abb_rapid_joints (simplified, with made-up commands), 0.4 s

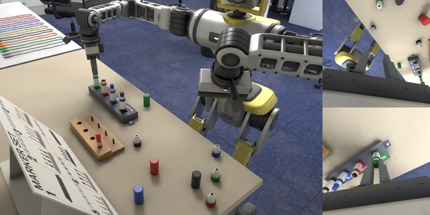R joints 97 97 -92 116 -89 95 -131, 310 -449 110, 0 0 -100, -51 -86 0, 13. L joints 115 45 -100 110 -48 88 99, 334 122 210, -31 -22 -92, 58 -82 0, 35. Torso joints 341. Base. Camera 854 387 601, -62 -54 -57, -66 75 1
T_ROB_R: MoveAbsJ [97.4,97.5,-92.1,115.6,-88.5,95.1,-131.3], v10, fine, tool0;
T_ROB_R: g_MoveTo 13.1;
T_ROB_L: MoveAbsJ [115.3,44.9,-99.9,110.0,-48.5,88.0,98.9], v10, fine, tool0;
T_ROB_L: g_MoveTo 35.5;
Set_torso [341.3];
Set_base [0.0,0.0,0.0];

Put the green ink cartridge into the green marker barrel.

T_ROB_R: MoveAbsJ [97.3,97.5,-92.2,115.6,-88.6,94.9,-131.3], v10, fine, tool0;
T_ROB_R: g_MoveTo 24.1;
Set_base [0.1,-0.1,0.0];
